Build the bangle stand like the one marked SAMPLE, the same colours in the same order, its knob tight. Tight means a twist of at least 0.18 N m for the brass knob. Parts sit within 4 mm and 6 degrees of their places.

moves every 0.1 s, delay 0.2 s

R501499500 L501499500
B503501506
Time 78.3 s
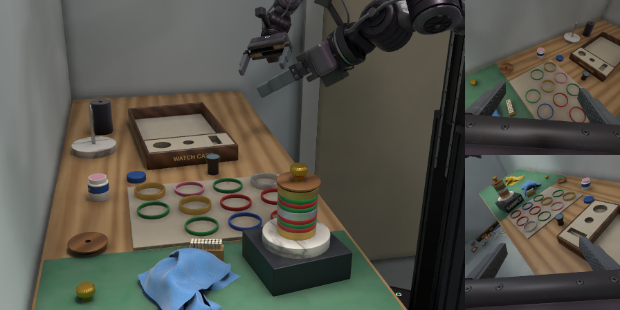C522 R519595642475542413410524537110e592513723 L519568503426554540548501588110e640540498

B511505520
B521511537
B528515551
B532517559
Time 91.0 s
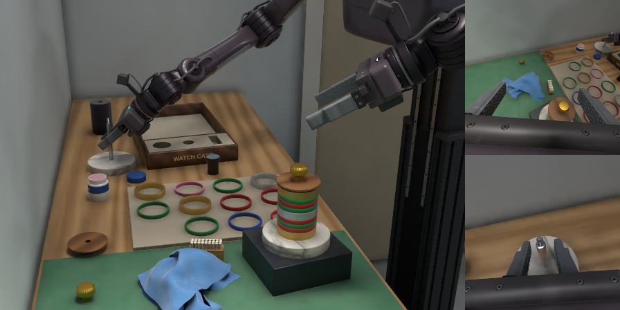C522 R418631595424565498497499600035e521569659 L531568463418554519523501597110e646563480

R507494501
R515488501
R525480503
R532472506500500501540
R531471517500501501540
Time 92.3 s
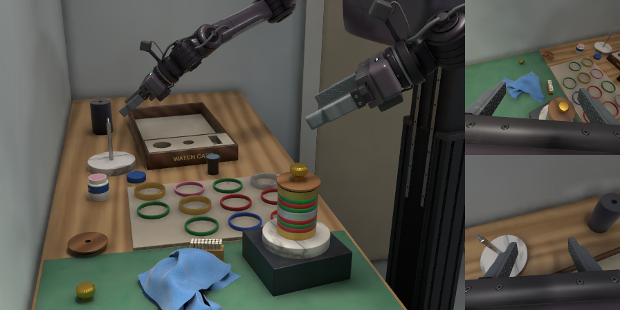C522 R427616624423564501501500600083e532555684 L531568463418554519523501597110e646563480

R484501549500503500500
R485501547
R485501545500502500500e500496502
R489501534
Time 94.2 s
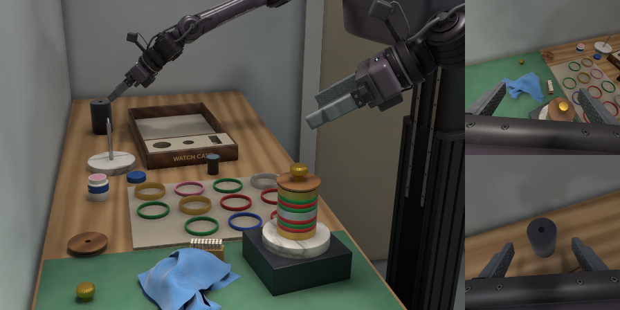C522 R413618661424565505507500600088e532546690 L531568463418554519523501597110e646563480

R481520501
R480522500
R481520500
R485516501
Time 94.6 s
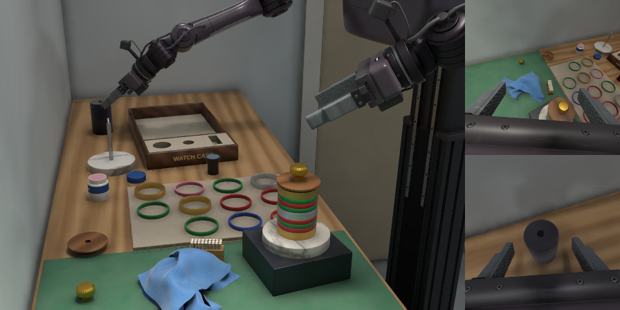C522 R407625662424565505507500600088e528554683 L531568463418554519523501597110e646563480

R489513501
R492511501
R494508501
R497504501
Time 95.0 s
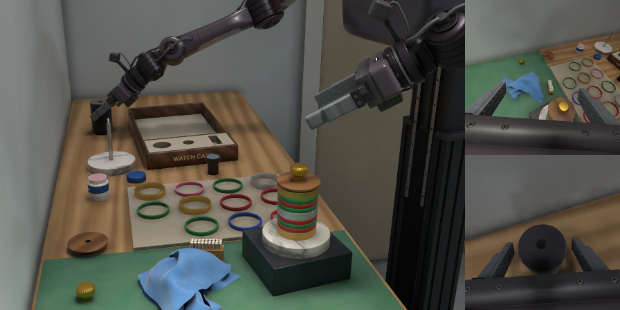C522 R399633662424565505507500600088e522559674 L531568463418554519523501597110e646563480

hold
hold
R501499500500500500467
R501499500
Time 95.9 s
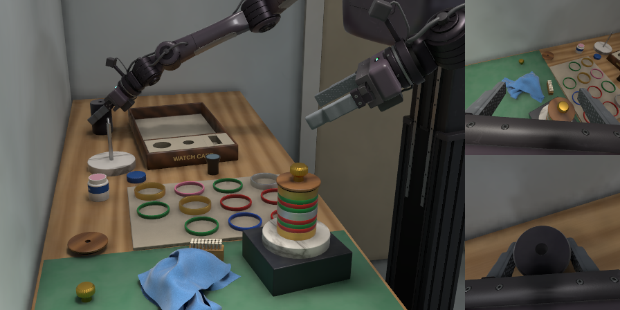C522 R397636662424565505507500600064e520561670 L531568463418554519523501597110e646563480

hold
R501498501500500500494
hold
hold
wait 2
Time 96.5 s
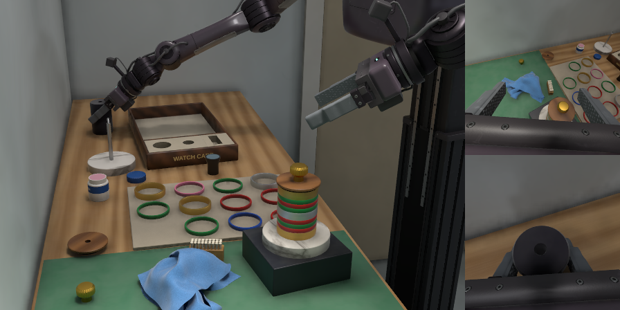C522 R397636662424565505507500600059e520560670 L531568463418554519523501597110e646563480

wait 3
R502492499
R502482499
R503468498
R506458496
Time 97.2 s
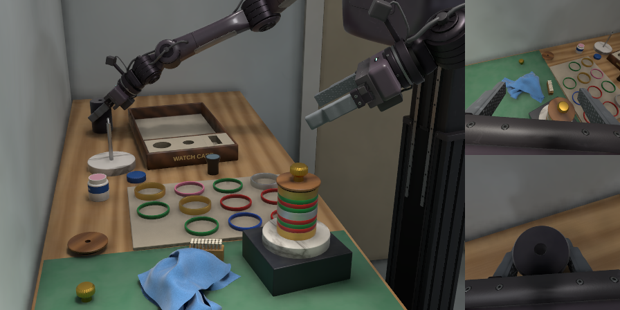C522 R397633662424565505507500600059e520560671 L531568463418554519523501597110e646563480

R511454489500498500500
R516455482500495500500e511482522
R521459476500493500500
R525465471500492500500
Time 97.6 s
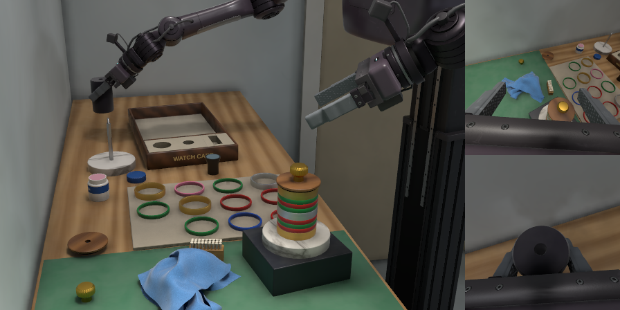C522 R401616659424565504505500600059e524553680 L531568464418554519523501597110e646563480

R529471467500492500500
R531477465500492500500
R531484464500492500500
R531491466500493500500
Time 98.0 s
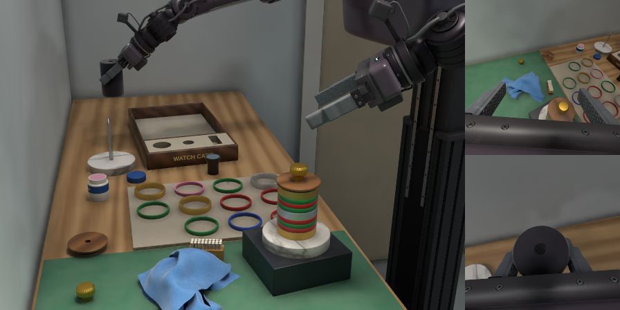C522 R412601645424565495493500600059e529543689 L531568463418554519523501597110e646564480

R524496474499494500500
R515499484
R507500492500498500500
R503499498500499500500
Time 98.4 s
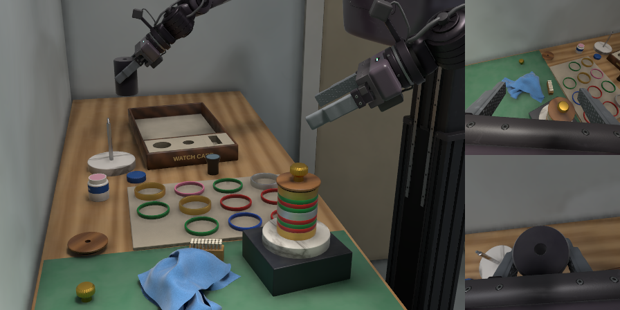C522 R423598632425565487483500599059e531536693 L531568463418554519523501597110e646564480

hold
R501499501
R501499499
R500499493
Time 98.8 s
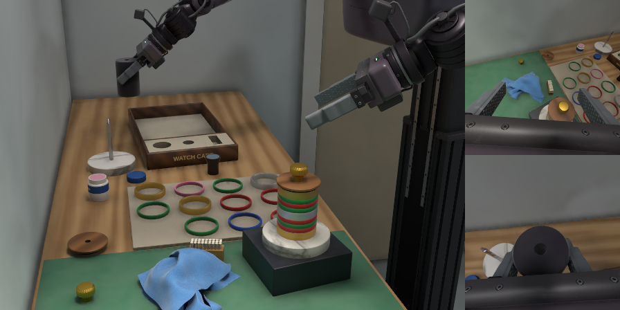C522 R424598631425565487482500598059e531536693 L531568463418554519523501597110e646564480

R498499485
R495500471
R492500459
R491499452
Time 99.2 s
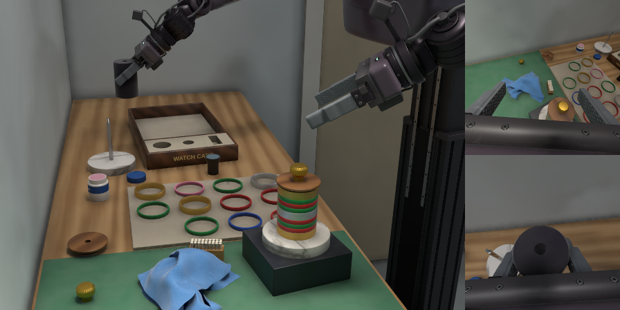C522 R423598627425565487483500598059e530540692 L531568463418554519523501597110e646564480

R491498450
R492499452
R494499459
R497502472
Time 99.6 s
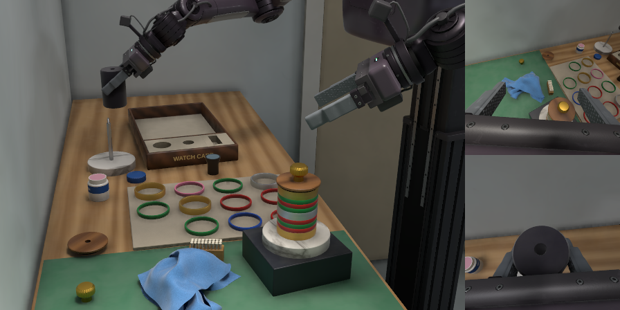C522 R419598605425565487483500598059e523555678 L531568463418554519523501597110e646563480

R499506486
R500510496
R500511500
R501512501
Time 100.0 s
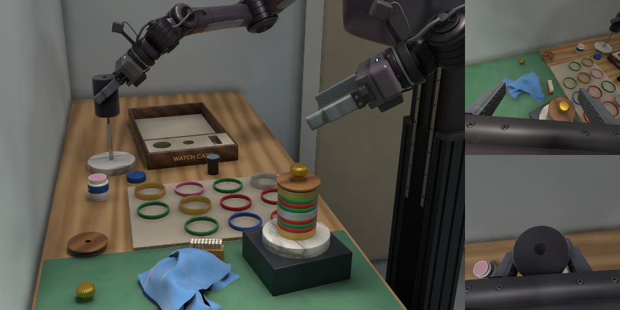C522 R417601594425565487483500598059e518560668 L531568463418554519523501597110e646564480

R501512501
R501512501
R501513501
R501522500
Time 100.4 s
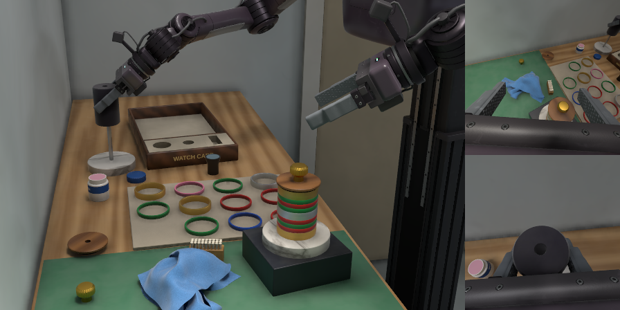C522 R417606594425565487483500598059e518561668 L531568463418554519523501597110e646564480

R501527500e503508493
R501530500
R501531500
R501528500
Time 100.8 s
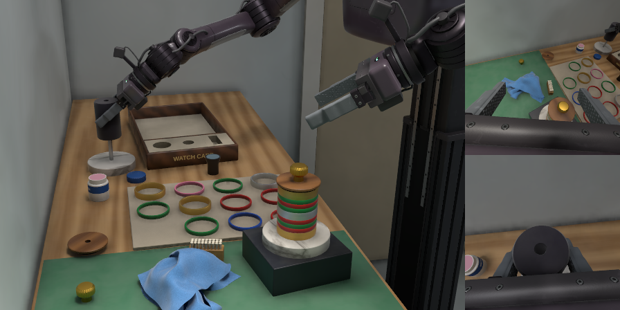C522 R417617594425565487483500598059e519563666 L531568463418554519523501597110e646563480

R501523500
R501516500
R501511500500500500522
R501505500
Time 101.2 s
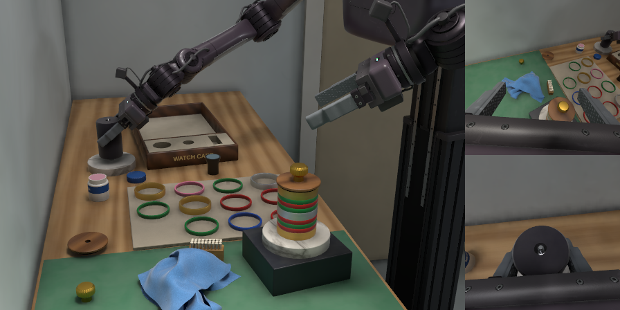C522 R417629594425565487482500598059e520566663 L531568463418554519523501597110e646563480

hold
hold
hold
hold
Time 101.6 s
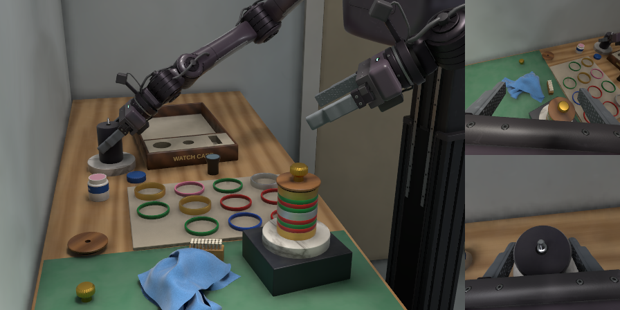C522 R417631594425565487482500598081e520566662 L531568463418554519523501597110e646563480

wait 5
R500499501
hold
hold
hold
R507495502
R514489503
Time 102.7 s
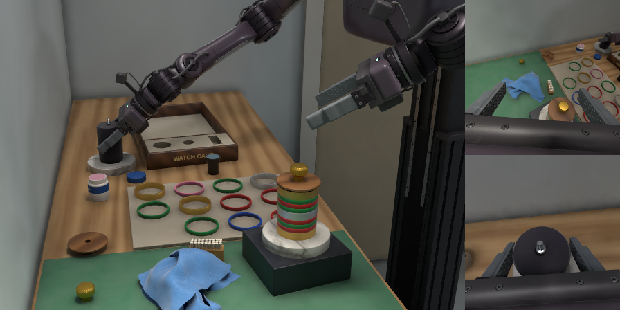C522 R417631594425565487483500598081e520566662 L531568463418554519523501597110e646563480

R523481505
R532474505
R538473501
R538477493500498500500
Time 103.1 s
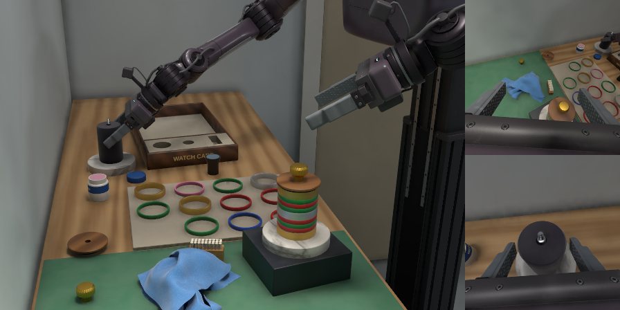C522 R423626595425565487483500598081e522564668 L531568463418554519523501597110e646563480

R532491477500494499500
R525505462501491499500
R520512454500491500500
R518514453500491500500e496518475
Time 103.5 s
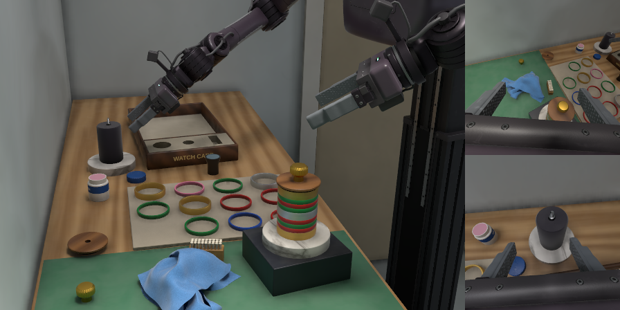C522 R439617591426565483478500598081e526561675 L531567463418554519523501597110e646563480

R517515455500491499500
R518516456500491499500
R517517458500491500500
R516517461500491500500
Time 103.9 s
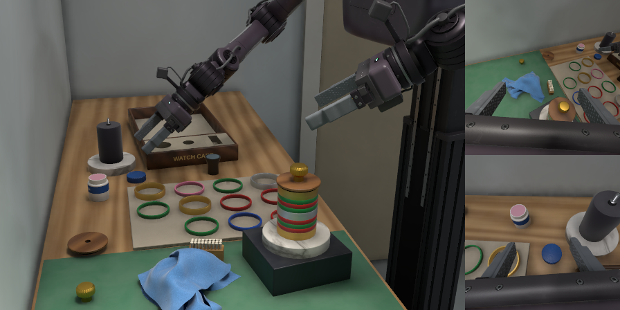C522 R447624571430566474465500594081e524568665 L531568463418554519523501597110e646563480

R511513472500493499500
R507508483500496500500
R504504493
hold
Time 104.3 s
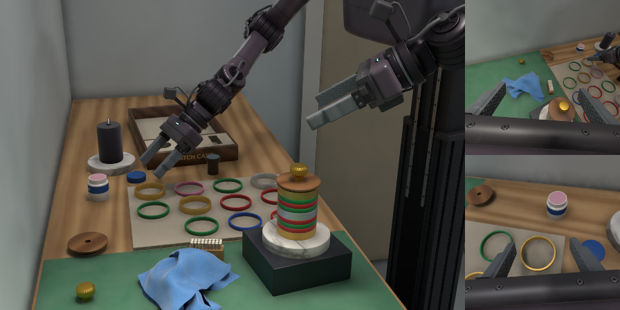C522 R453631554434566465453500588081e522572655 L531568463418554519523501597110e646563480

hold
R501500502
R500501502
R498506501
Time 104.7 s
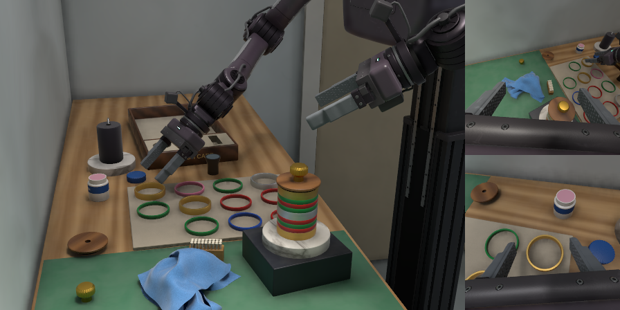C522 R454632552434566465452499588081e521572653 L531568463418554519523501597110e646563480

R496512500
R496516499
R497517500499500500500
R498514501
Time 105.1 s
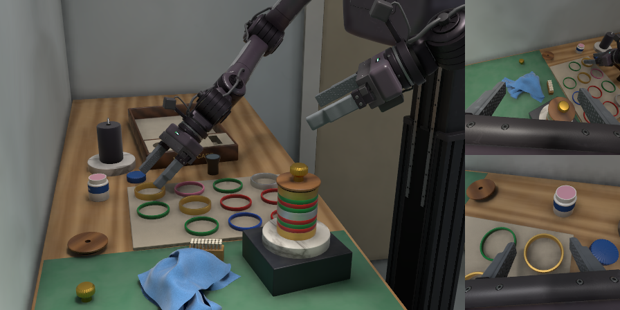C522 R453636551434566465452499588081e521573652 L531568463418554519523501597110e646563480

R500511501
R501506501
hold
hold
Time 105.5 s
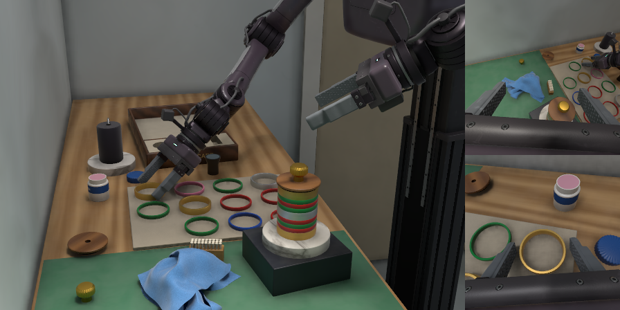C522 R452642551434566464452500588081e522574649 L531568463418554519523501597110e646563480

R501499501500500500484
hold
hold
hold
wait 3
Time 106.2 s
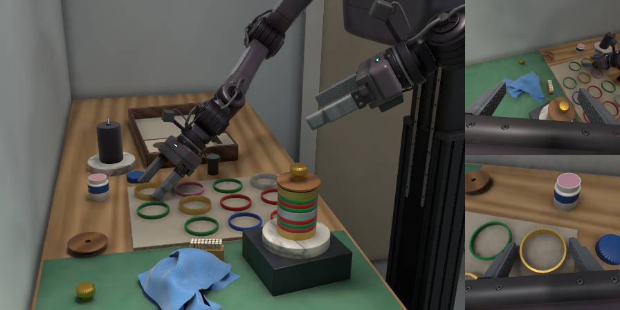C522 R452642551434566464452500588071e522574649 L531568463418554519523501597110e646563480

hold
R500492501500500500494
R500481501
R500466501
R501455501e499495511
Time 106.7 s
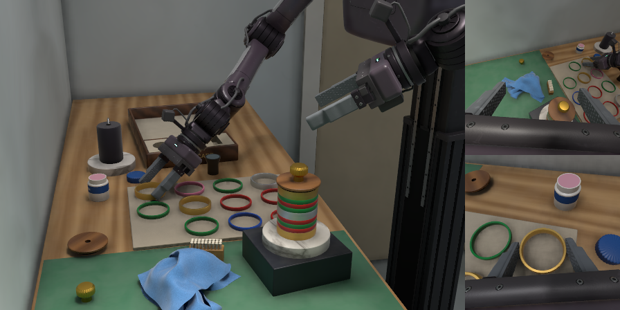C522 R452641551434566464452500588069e522574649 L531568463418554519523501597110e646563480

R500448502
R500448503
R495449507500501500500
R490455515500502500500
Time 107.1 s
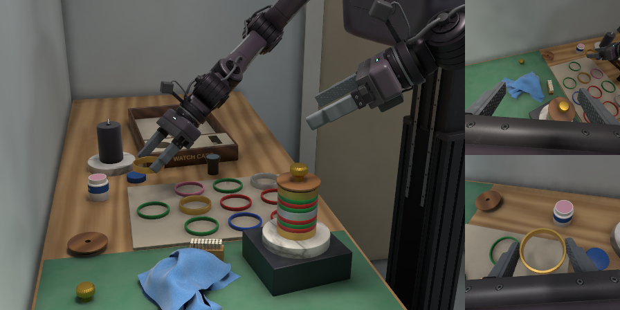C522 R452623551434566464452500588069e521572654 L531568463418554519523501597110e646563480

R481471529500504500500
R474488541499505500500e506497514
R470497546499506500500
R470500546500506500500
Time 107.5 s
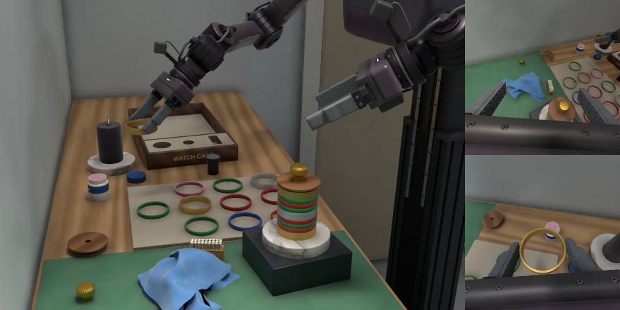C522 R447605558433566467455499589069e521569658 L531568463418554519523501597110e646563480

R470499545500506500500
R471499545500506500500
R472500544500506500500
R474501541500506500500
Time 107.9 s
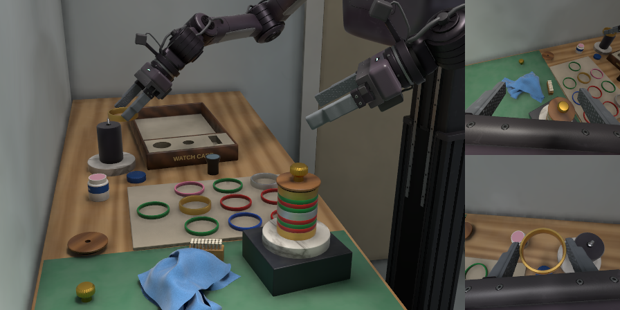C522 R433604578430566472463500593069e523566666 L531568463418554519523501597110e646564480

R483506528500504501500e501498503
R492510514500502501500
R498508504
R501502501
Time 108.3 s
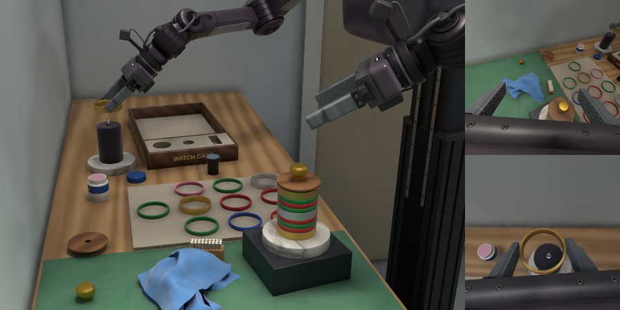C522 R422606594429566478471500596069e523563671 L531568463418554519523501597110e646564480

hold
hold
R502506501
R502514501
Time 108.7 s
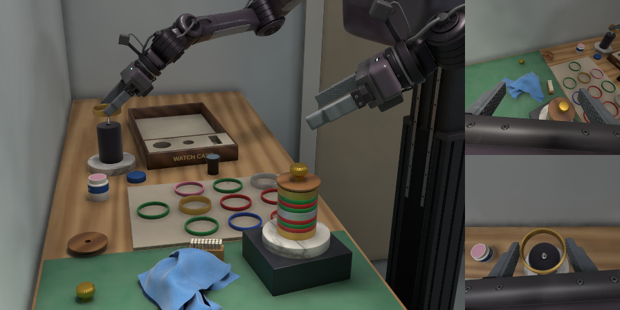C522 R421608595428566478471500596069e523563671 L531568463418554519523501597110e646564480

R502518500500500500500
R502518500
R501519501
R501523501
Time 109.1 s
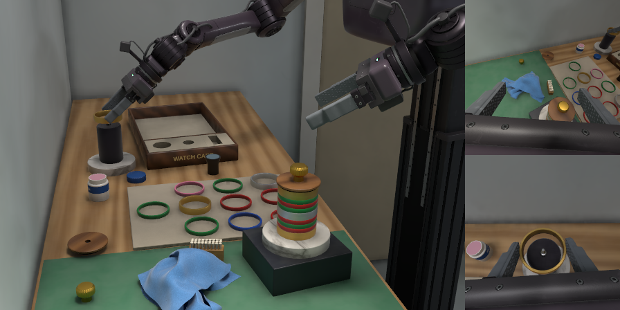C522 R422613595428566478471500596069e524564670 L531568463418554519523501597110e646564480

R501528501
R501533500
R501534501
R501531501
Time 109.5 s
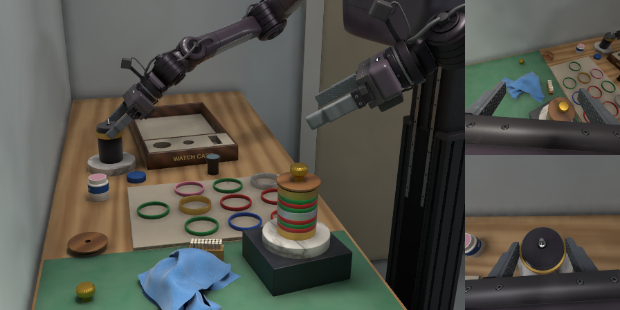C522 R422624595428566479471500596069e524566668 L531568463418554519523501597110e646564480

R502522501
R502512500500500500513
R501505501
hold
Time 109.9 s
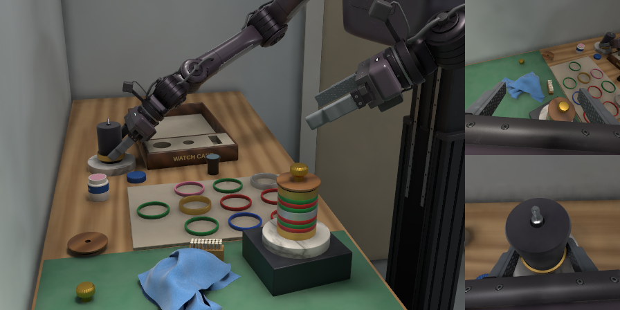C522 R422638595428566478471500596069e525569664 L531568463418554519523501597110e646564480

hold
hold
hold
hold
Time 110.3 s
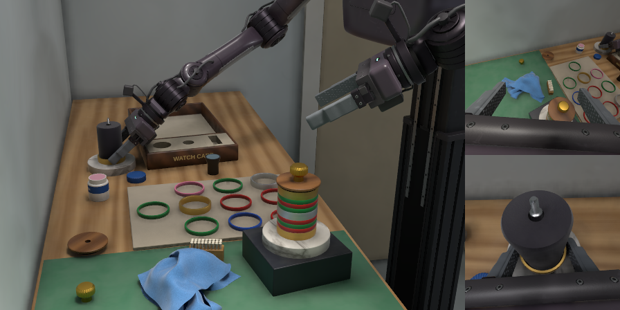C522 R422639595428566479471500596077e524570663 L531568463418554519523501597110e646564480

hold
R505493502
R511484503e506497511
R518471506e510493520
R522461507
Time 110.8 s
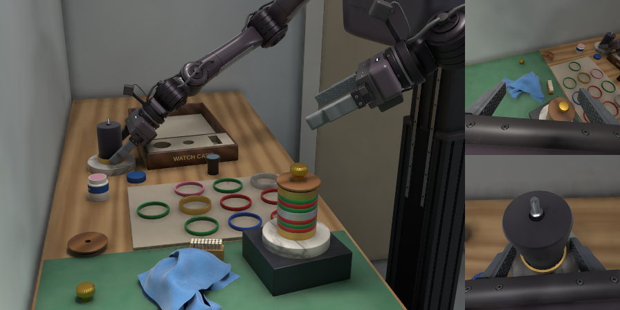C522 R422638595428566479471500596082e525569664 L531568463418554519523501597110e646564480

R518453506
R514451501500499500500
R519460489500497500500
R529474477500495499500
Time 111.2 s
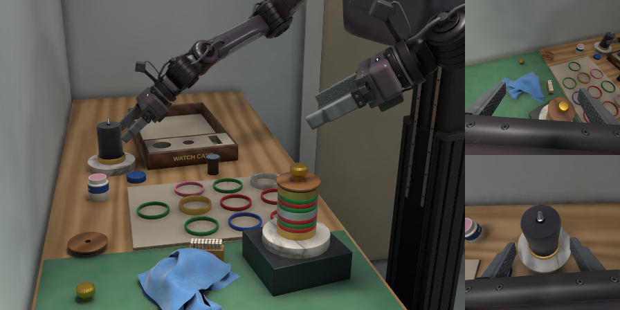C522 R430622598428566478471500596082e529564675 L531568463418554519523501597110e646564480

R537487469500493499500
R541495466500492500500
R543499465500492500500
R543500465500493500500e504511492
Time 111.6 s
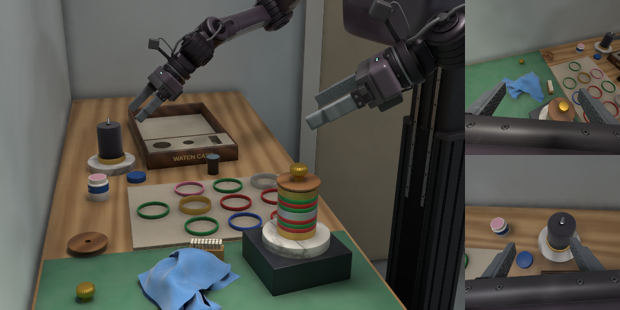C522 R442610589430567473464500593082e529561678 L531568463418554519523501597110e646563480

R542500466500493500500
R542500466500492499500
R541499465500492499500
R542499465500492500500
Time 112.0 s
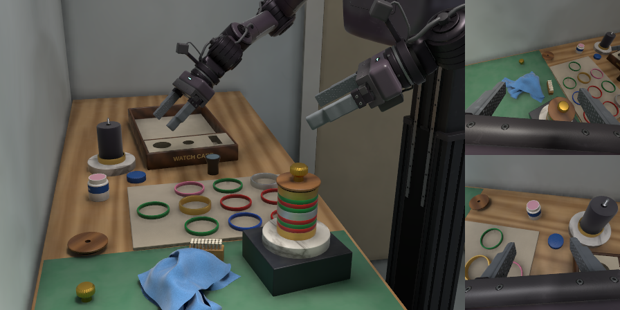C522 R461610573434567466454500589082e531564676 L531568463418554519523501597110e646563480

R542500466500492500500
R543500466500492500500
R543500466500492500500
R541502467500493499500
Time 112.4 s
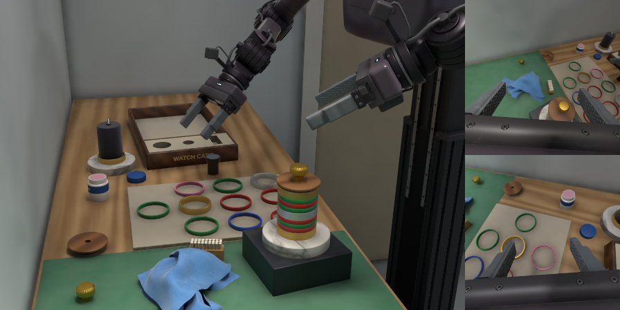C522 R480610558439568458443500582082e529568670 L531568463418554519523501597110e646563480

R537513471500494499500e490509473
R530526477500494500500e494509476
R518538487
R507544497
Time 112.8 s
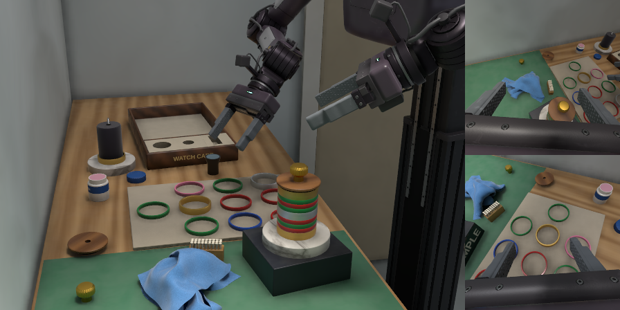C522 R498612543445568452435500576082e523571659 L531568463418554519523501597110e646563480

R502536502
R501523502
R501510501
R501503501500499500500
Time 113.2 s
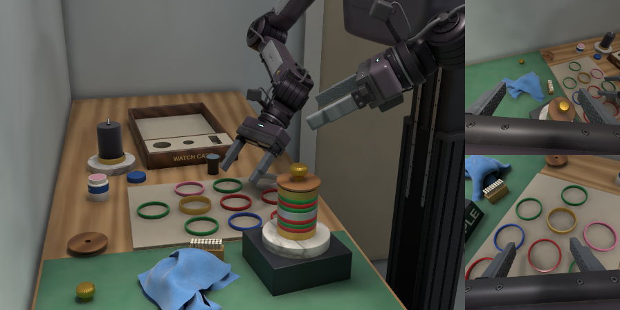C522 R502629539446568451433500574082e524574653 L531568463418554519523501597110e646564480

hold
hold
R499506500
R497513498
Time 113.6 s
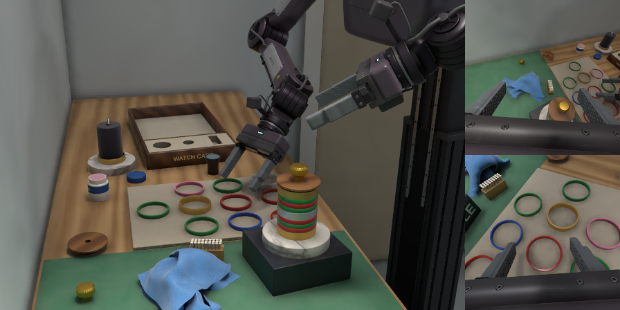C522 R502632539446568450432500573082e524575653 L531568463418554519523501597110e646564480

R497516498
R497517499
R498515500
R500511501
